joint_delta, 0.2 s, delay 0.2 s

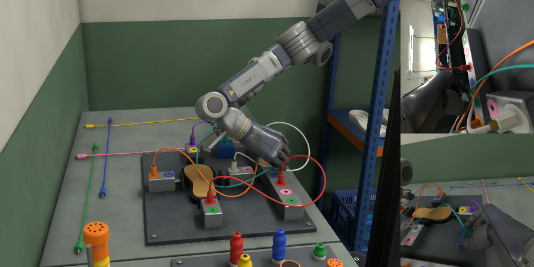R joints 36 16 -81 81 12 -32 64, 474 73 82, 2 68 -74, 100 -7 -4, 11, tips 15 29 124, 15 66 125, 7 44 74, -9 40 66, -21 39 59. L joints -21 51 88 44 -89 -111 88, 354 249 62, -52 -47 -72, 65 -76 2, 4, tips 13 -34 125, 15 -61 127, 6 -44 74, -10 -40 66, -21 -39 60. Torso joints 731. Base. Camera 590 1328 593, -3 -93 -38, -100 4 0

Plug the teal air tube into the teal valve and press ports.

R499501501499500500501499t500500500i500501500m500500500r500500500l500500500 L501500500497500501502496t502490498i502512497m500500500r500500500l500500500 B500500500
